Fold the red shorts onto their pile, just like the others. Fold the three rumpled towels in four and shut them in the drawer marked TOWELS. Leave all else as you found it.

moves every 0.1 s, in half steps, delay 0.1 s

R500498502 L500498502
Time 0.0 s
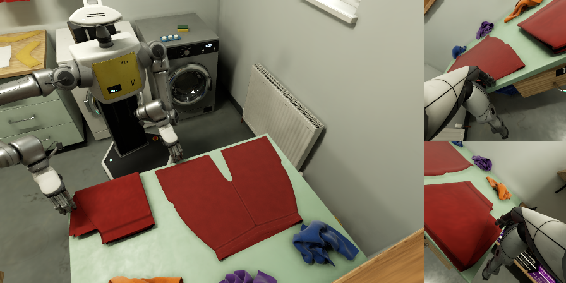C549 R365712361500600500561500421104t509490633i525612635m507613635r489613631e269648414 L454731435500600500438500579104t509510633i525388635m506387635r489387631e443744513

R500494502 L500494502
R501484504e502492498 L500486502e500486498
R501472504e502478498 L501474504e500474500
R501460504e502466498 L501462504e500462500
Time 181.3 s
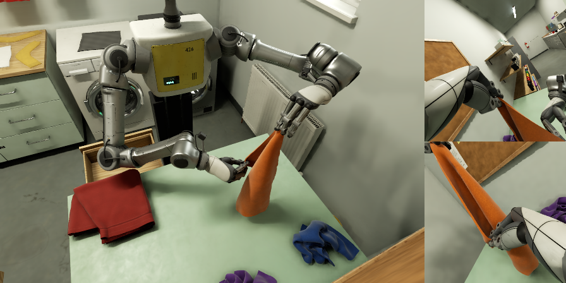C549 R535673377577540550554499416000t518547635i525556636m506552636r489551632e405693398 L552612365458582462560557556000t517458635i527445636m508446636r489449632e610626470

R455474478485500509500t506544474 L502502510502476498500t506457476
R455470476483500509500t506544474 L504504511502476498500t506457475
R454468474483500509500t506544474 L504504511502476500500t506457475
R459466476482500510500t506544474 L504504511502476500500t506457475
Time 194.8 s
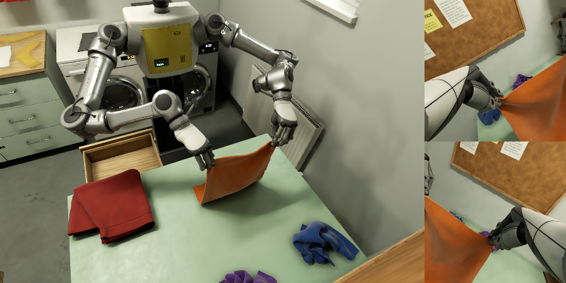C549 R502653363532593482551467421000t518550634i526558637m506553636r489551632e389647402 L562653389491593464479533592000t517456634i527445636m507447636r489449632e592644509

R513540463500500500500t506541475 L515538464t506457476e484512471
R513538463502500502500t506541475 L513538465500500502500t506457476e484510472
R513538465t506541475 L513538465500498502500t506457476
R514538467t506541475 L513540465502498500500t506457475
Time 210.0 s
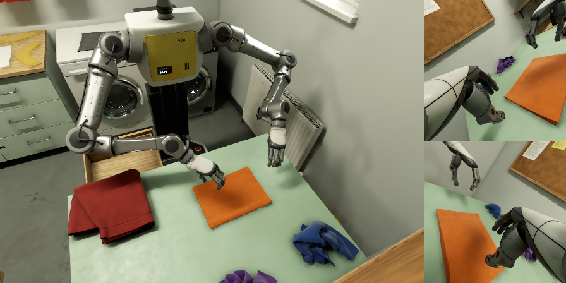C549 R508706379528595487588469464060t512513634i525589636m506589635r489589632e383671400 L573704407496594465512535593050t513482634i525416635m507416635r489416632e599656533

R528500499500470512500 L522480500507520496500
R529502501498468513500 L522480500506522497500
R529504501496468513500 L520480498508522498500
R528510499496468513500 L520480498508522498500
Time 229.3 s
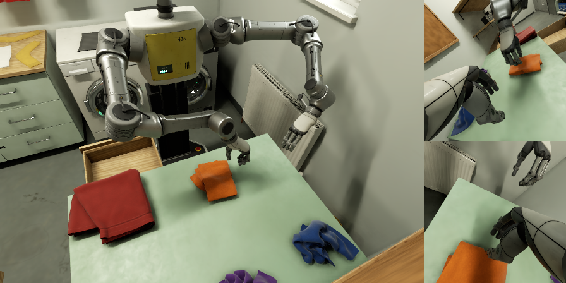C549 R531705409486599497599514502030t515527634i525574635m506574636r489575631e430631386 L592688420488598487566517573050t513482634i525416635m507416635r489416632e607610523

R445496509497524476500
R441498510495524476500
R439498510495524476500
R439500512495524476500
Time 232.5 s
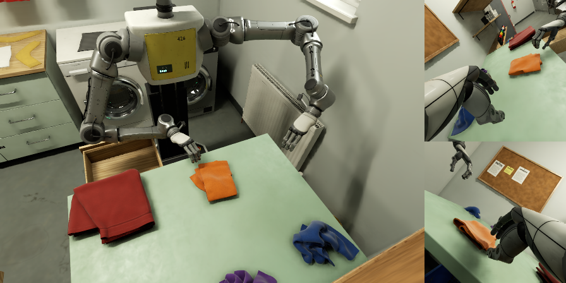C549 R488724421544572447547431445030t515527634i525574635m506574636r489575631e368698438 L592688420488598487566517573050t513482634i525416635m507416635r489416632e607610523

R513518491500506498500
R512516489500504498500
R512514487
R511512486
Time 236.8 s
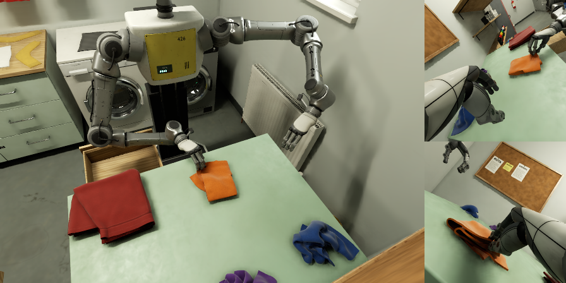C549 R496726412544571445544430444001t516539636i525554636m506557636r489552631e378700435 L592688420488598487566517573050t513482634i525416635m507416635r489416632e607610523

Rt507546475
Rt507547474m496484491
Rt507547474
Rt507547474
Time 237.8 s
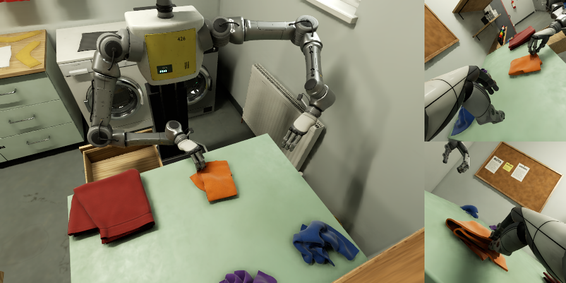C549 R496725411544571445544430444000t517540635i525553635m509558637r489551631e377700435 L592688420488598487566517573050t513482634i525416635m507416635r489416632e607610523

R500464492t507547474e508494486
R502460491500502502500t507547474e507492482
R502460489502500502500t507547474
R504460487502500502500t507547474
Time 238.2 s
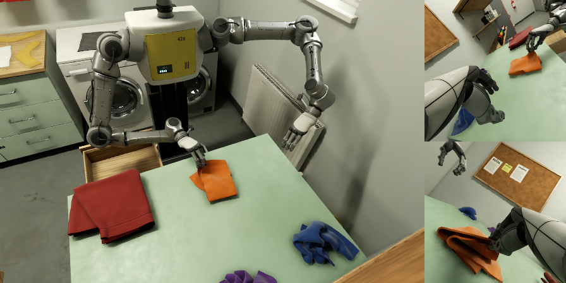C549 R497718410543571445544430444000t517540635i525553635m509558637r489551631e378699433 L592688420488598487566517573050t513482634i525416635m507416635r489416632e607610523

R504460487502500502500t507547474
R506462487503500504500t507547474
R504468487t507547474
R502476489502500502500t507547474
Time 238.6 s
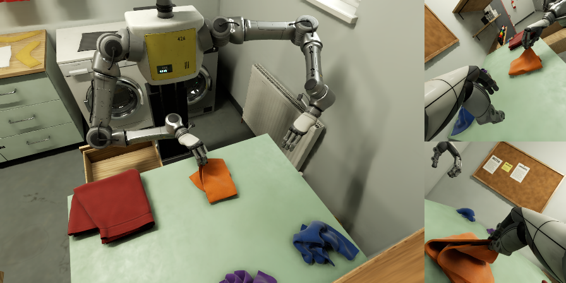C549 R498710407542573446545432442000t517540635i525553635m509558637r489551631e380698430 L592688420488598487566517573050t513482634i525416635m507416635r489416632e607610523

R501484494t507547474
Rt507547474e506496489
Rt507547474
Rt507547474
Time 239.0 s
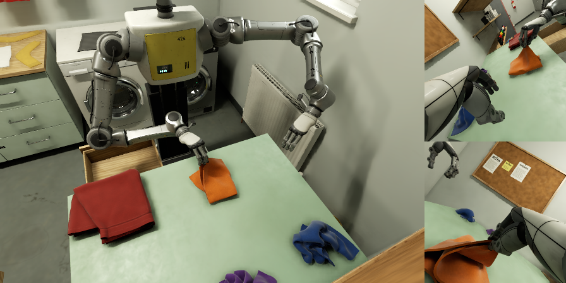C549 R499707406541574447546433441000t517540635i525553635m509558637r489551631e381697428 L592688420488598487566517573050t513482634i525416635m507416635r489416632e607610523

Rt507547474
R498494498t507547474
R500484492t507547474
R503470485t507547474
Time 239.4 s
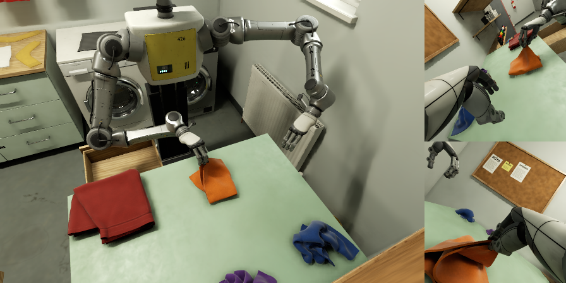C549 R499707405541574447546433441000t517540635i525553635m509558637r489551631e381697428 L592688420488598487566517573050t513482634i525416635m507416635r489416632e607610523

R506458480502500502500t507547474
R510450476t507547474e522482469
R511444473t507547474e524478465
R511442471t507547474e526478464
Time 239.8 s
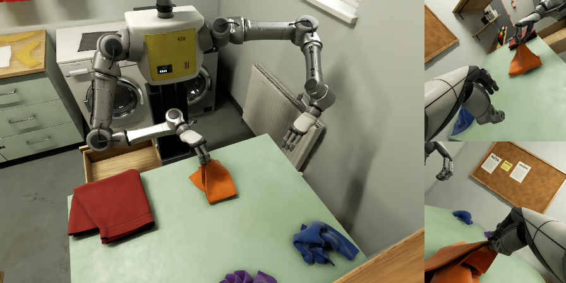C549 R501699401541575448546434441000t517540635i525553635m509558637r489551631e384694424 L592688420488598487566517573050t513482634i525416635m507416635r489416632e607610523

R509442472500500502500t507547474e526478464
R509440472502500502500t507547474e526476464
R511440473t507547474e528472464
R511440471t507547474e528470464
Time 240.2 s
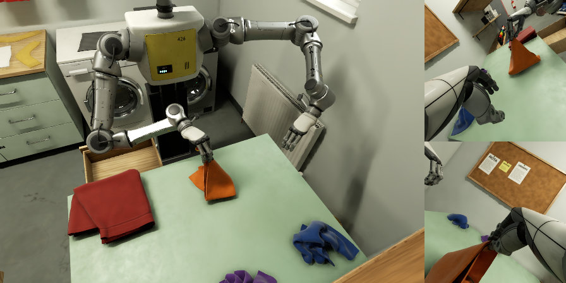C549 R504686394540576449547436440000t517540635i525553635m509558637r489551631e388690416 L592688420488598487566517573050t513482634i525416635m507416635r489416632e607610523

R509440472502500502500t507547474
R507440472t507547474
R507440472502500502500t507547474
R506440470503502504500t507547474e525462462
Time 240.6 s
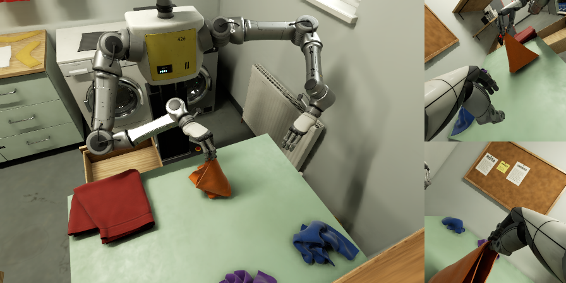C549 R506675388539578451548437439000t517540635i525553635m509558637r489551631e393684409 L592688420488598487566517573050t513482634i525416635m507416635r489416632e607610523

R506440470t507547474e525458462
R504440471502500502500t507547474e522458465
R504442471502500502500t507547474e518460468
R502440469503500504500t507547474
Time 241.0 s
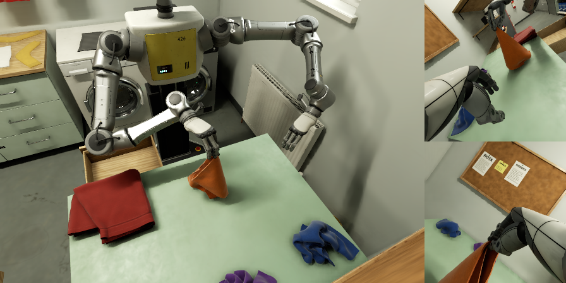C549 R508663382537579452549439437000t517540635i525553635m509558637r489551631e398676402 L592689420488598487566517573050t513482634i525416635m507416635r489416632e607610523

R502440469t507547474
R501442471502500502500t507547474
R501446473502500502500t507547474
R500452478502500502500t507547474
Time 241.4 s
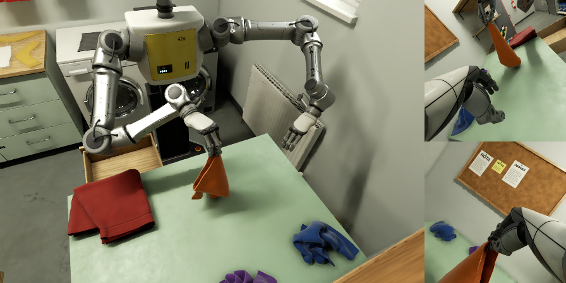C549 R509651375536581454550442436000t517540635i525553635m509558637r489551631e401668396 L592688420488598487566517573050t513482634i525416635m507416635r489416632e607610523

R499462482t507547474e509468482
R498474490t507547474e504476487
R497488496t507547474
Rt507547474
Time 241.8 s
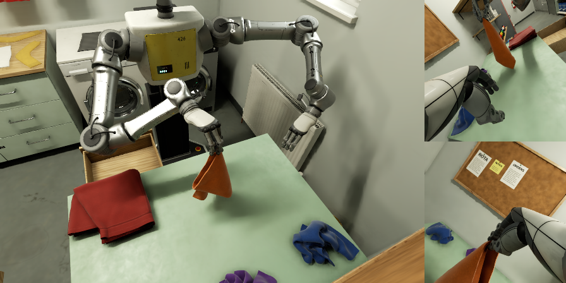C549 R509645372535582455551443436000t517540635i525553635m509558637r489551631e403661392 L592688420488598487566517573050t513482634i525416635m507416635r489416632e607610523

Rt507547474
Rt507547474
Rt507547474
Rt507547474
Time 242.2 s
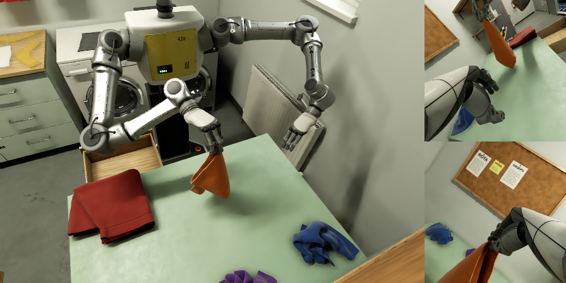C549 R509645372535582454550442436000t517540635i525553635m509558637r489551631e403661392 L592688420488598487566517573050t513482634i525416635m507416635r489416632e607610523

Rt507547474
Rt507547474
Rt507547474
Rt507547474
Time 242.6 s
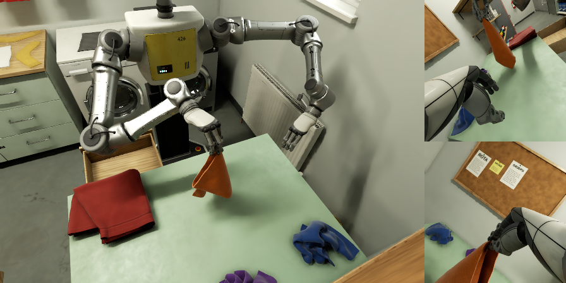C549 R509645372535582454550442436000t517540635i525553635m509558637r489551631e403661392 L592688420488598487566517573050t513482634i525416635m507416635r489416632e607610523

Rt507547474
Rt507547474
Rt507547474
Rt507547474
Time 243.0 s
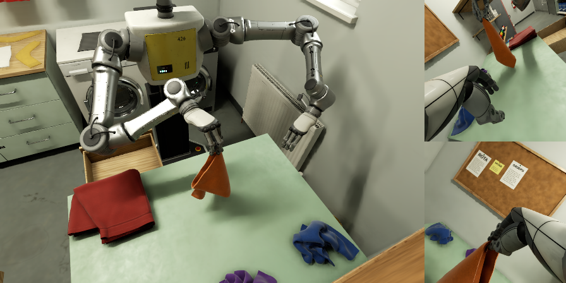C549 R509645372535582454550442436000t517540635i525553636m509558637r489551631e403661392 L592688420488598487566517573050t513482634i525416635m507416635r489416632e607610523

Rt507547474
Rt507547474
Rt507547474
Rt507547474
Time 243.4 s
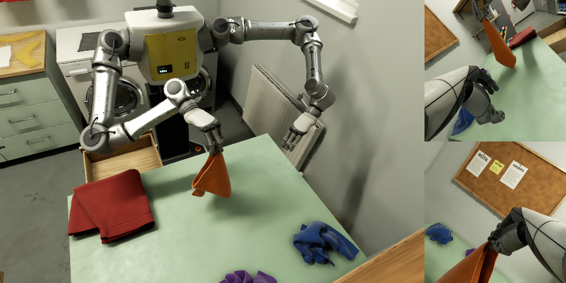C549 R509645372535582454550442436000t517540635i525553636m509558637r489551631e403661392 L592688420488598487566517573050t513482634i525416635m507416635r489416632e607610523

Rt507547474
Rt507547474
Rt507547474
Rt507547474
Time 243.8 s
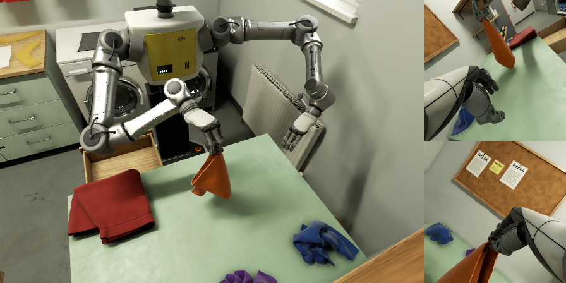C549 R509645372535582454550442436000t517540635i525553636m509558637r489551631e403661392 L592688420488598487566517573050t513482634i525416635m507416635r489416632e607610523

Rt507547474
Rt507547474
Rt507547474
Rt507547474
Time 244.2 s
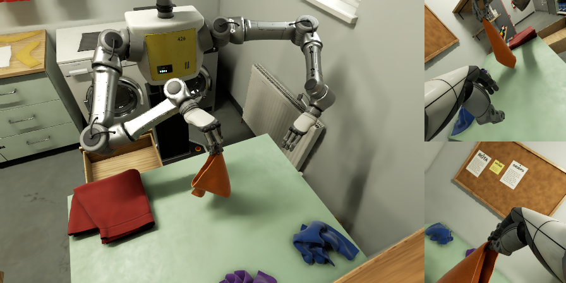C549 R509645372535582454550442436000t517540635i525553636m509558637r489551631e403661392 L592688420488598487566517573050t513482634i525416635m507416635r489416632e607610523

Rt507547474
Rt507547474
Rt507547474
Rt507547474
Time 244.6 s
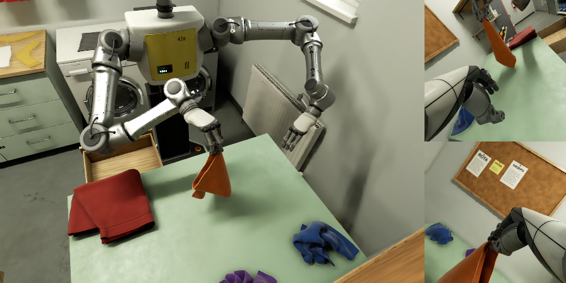C549 R509645372535582454550442436000t517540635i525553636m509558637r489551631e403661392 L592688420488598487566517573050t513482634i525416635m507416635r489416632e607610523

Rt507547474
Rt507547474
Rt507547474
Rt507547474
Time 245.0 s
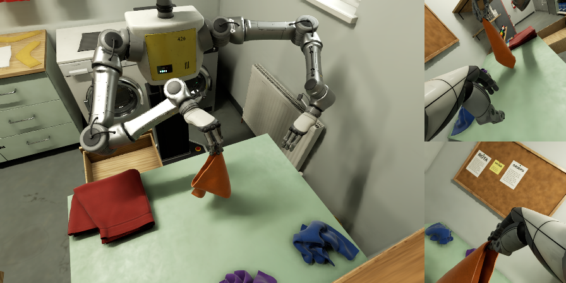C549 R509645372535582454550442436000t517540635i525553636m509558637r489551631e403661392 L592688420488598487566517573050t513482634i525416635m507416635r489416632e607610523

Rt507547474
Rt507547474
Rt507547474
Rt507547474
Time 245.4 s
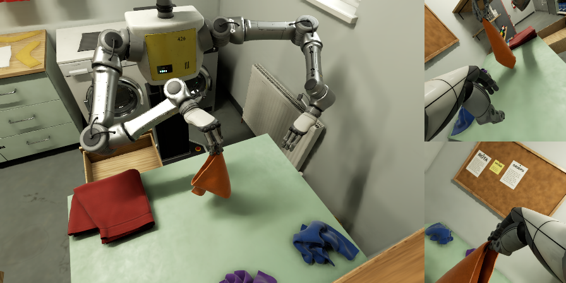C549 R509645372535582454550442436000t517540635i525553636m509558637r489551631e403661392 L592688420488598487566517573050t513482634i525416635m507416635r489416632e607610523

Rt507547474
Rt507547474
Rt507547474
Rt507547474
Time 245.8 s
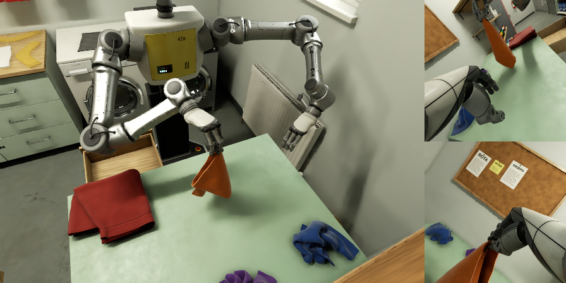C549 R509645372535582454550442436000t517540635i525554636m509558637r489551631e403661392 L592688420488598487566517573050t513482634i525416635m507416635r489416632e607610523

Rt507547474
Rt507547474
Rt507547474
Rt507547474
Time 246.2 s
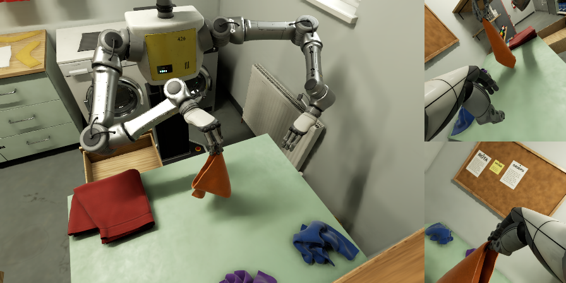C549 R509645372535582454550442436000t517540635i525554636m509558637r489551631e403661392 L592688420488598487566517573050t513482634i525416635m507416635r489416632e607610523

Rt507547474
Rt507547474
Rt507547474
Rt507547474
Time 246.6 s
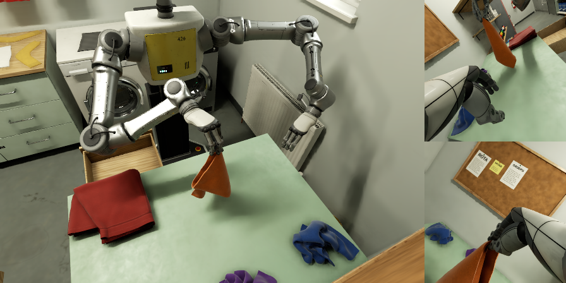C549 R509645372535582454550442436000t517540635i525554636m509558637r489551631e403661392 L592688420488598487566517573050t513482634i525416635m507416635r489416632e607610523

Rt507547474
Rt507547474
Rt507547474
Rt507547474
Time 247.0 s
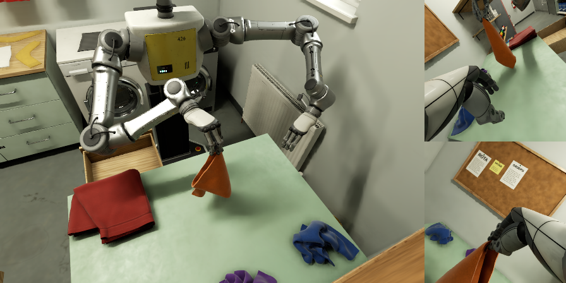C549 R509645372535582454550442436000t517540635i525554636m509558637r489551631e403661392 L592688420488598487566517573050t513482634i525416635m507416635r489416632e607610523

Rt507547474
Rt507547474
Rt507547474
Rt507547474
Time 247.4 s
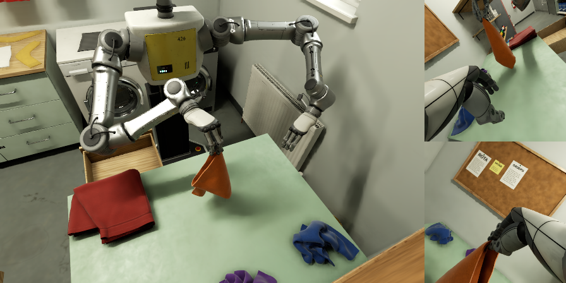C549 R509645372535582454550442436000t517540635i525554636m509558637r489551631e403661392 L592688420488598487566517573050t513482634i525416635m507416635r489416632e607610523

Rt507547474
Rt507547474
Rt507547474
Rt507547474
